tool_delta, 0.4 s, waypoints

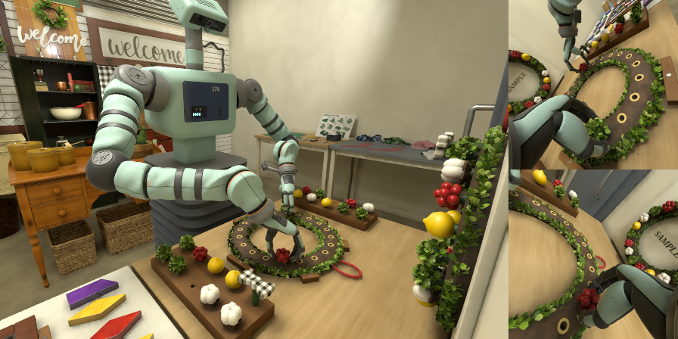R 71 354 505, 0 100 0, 100 0 -8, 33, tips 12 15 104, 17 61 105, 3 60 105. L 109 354 764, 0 100 0, -9 0 100, 33, tips 13 -15 104, 18 -61 105, 3 -60 105. Base. Camera 396, 0 27 96, 100 0 0

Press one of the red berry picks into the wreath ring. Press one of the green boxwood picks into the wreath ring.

R495493449500500500512t500495500i500505500m500507500 L489508457500500500511t500504500i500494500m500493500 B500500500
